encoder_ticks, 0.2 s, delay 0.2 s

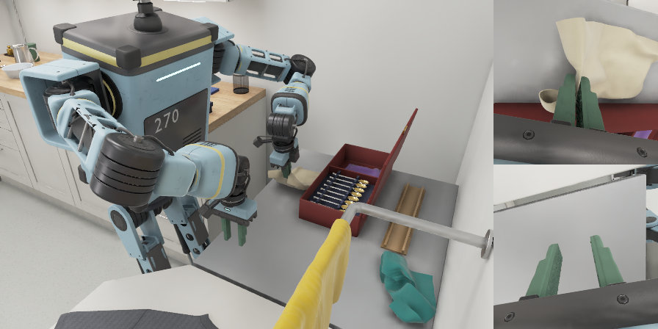R joints 102 28 -120 120 76 -64 5, 327 -109 101, 1 0 -100, -100 0 -1, 34. L joints 77 51 -98 128 60 -95 80, 300 260 88, 0 28 -96, 1 96 28, 4. Torso joints 510. Base. Camera 747 -718 750, -45 73 -50, 86 51 -2
3206,2362,682,3411,2913,1319,2105,34,2922,2630,933,3502,2733,967,2956,4,510,0,0,2048

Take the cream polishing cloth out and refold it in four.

3206,2361,682,3411,2913,1319,2105,34,2928,2716,963,3524,2769,1035,2888,0,510,0,0,2048
